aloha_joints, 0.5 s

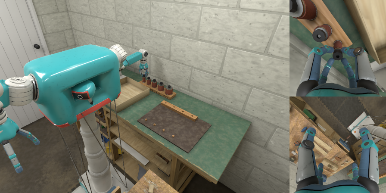R joints 85 105 -59 128 115 -101 -43, 297 -380 455, 1 -9 -100, 2 100 -9, 126, tips 0 -73 123, 72 0 123, 0 72 123, -72 0 123. L joints -43 29 78 79 47 -98 14, -173 741 105, 0 1 -100, 10 -100 -1, 30, tips 0 22 123, 22 0 123, 0 -22 123, -22 0 123. Torso joints 626. Base. Camera 825 -361 901, -55 61 -58, 75 66 -1
[-0.749, 0.498, 1.368, 1.373, 0.823, -1.706, 0.241, 0.24, 0.000, 0.022, 0.123, 0.022, 0.000, 0.123, 0.000, -0.022, 0.123, -0.022, 0.000, 0.123, 1.478, 1.829, -1.030, 2.227, 2.012, -1.760, -0.758, 1.00, 0.000, -0.073, 0.123, 0.072, 0.000, 0.123, 0.000, 0.072, 0.123, -0.072, 0.000, 0.123, 0.626, 0.000, 0.000, 0.000]

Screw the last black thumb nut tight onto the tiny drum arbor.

[-0.574, 0.479, 1.568, 1.379, 0.570, -1.833, 1.193, 0.24, 0.000, 0.022, 0.123, 0.022, 0.000, 0.123, 0.000, -0.022, 0.123, -0.023, 0.000, 0.123, 1.480, 1.828, -1.029, 2.225, 2.013, -1.762, -0.758, 1.00, 0.000, -0.073, 0.123, 0.072, 0.000, 0.123, 0.000, 0.072, 0.123, -0.072, 0.000, 0.123, 0.625, 0.000, 0.000, 0.000]
